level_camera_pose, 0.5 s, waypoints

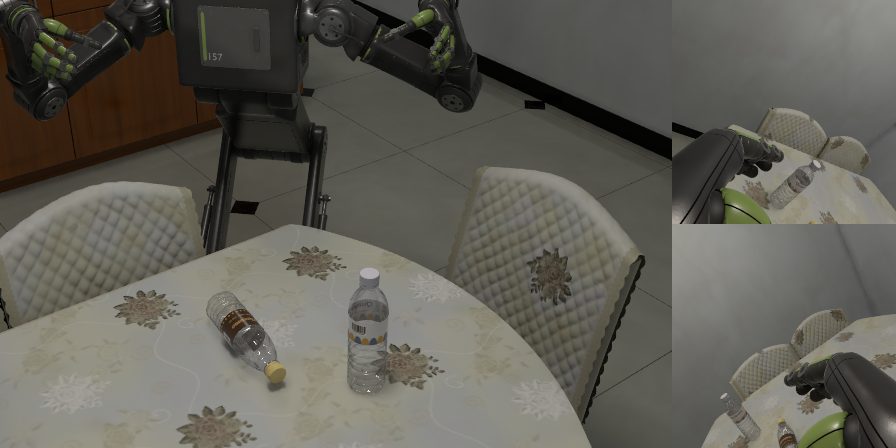R -453 649 1618, 92 35 -17, -14 -12 -98, 96, tips 15 -12 123, 21 106 124, 4 106 125, -13 107 122, -28 104 102. L 143 656 1671, -69 30 -65, -69 -4 72, 96, tips 15 12 123, 21 -106 124, 4 -106 125, -13 -107 122, -28 -104 102. Camera 1079, 0 53 85, 100 -1 0
R387662655592535483486488402096t500500500i500500500m500500500r500500500l500500500 L536664668431530435431496572096t500500500i500500500m500500500r500500500l500500500

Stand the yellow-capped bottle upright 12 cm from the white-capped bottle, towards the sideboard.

R387662654 L519664651413530461459501591096
